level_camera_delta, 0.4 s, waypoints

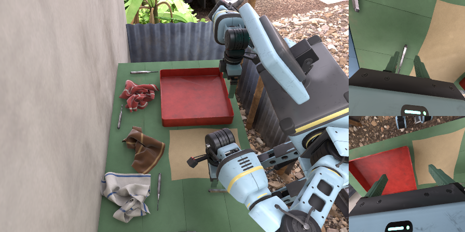R 214 752 865, 0 100 0, 6 0 -100, 110. L 136 888 524, 0 100 0, -4 0 100, 40. Base. Camera 974, 0 73 68, 100 0 0

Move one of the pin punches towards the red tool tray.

R500500500 L538519497501501500499
